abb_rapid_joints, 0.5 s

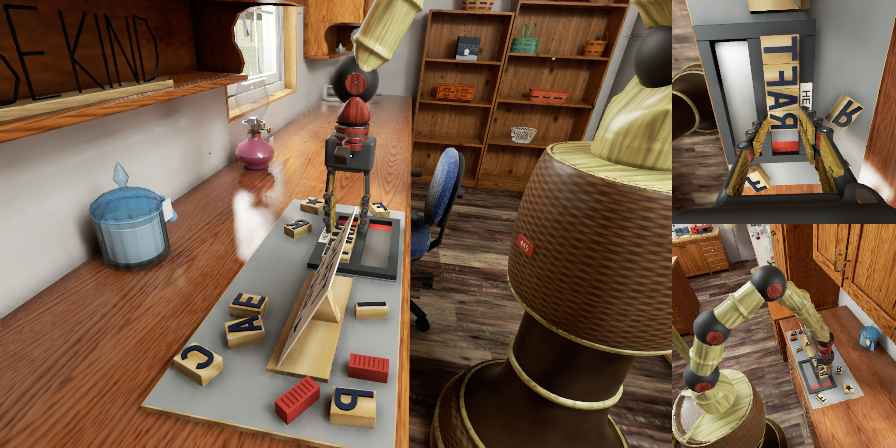R joints 4 31 25 98 0 26 100, 582 -39 48, 1 0 -100, 97 -24 1, 49. Torso joints 228. Camera 656 652 396, -7 -89 -45, -100 6 4
MoveAbsJ [4.1,30.9,24.6,97.7,0.0,26.2,99.6], vmax, fine, tool0;
g_MoveTo 49.1;
Set_torso [228.1];

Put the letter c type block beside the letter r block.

MoveAbsJ [4.1,30.0,24.3,98.1,0.2,27.2,99.4], vmax, fine, tool0;
g_MoveTo 64.1;
